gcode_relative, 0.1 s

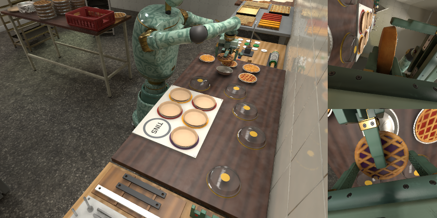R 514 21 151, 0 1 -100, 100 1 0, 110. L 511 26 139, 1 -100 0, 0 0 100, 19. Base. Camera 699 -1275 790, -33 68 -66, 90 44 0

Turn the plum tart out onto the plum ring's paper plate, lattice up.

T1 G91 G1 X-0.1 Y1.4 Z-0.8
T2 G91 G1 X0.0 Y0.0 Z0.0 A0.0 B0.0 C0.0 S17.3
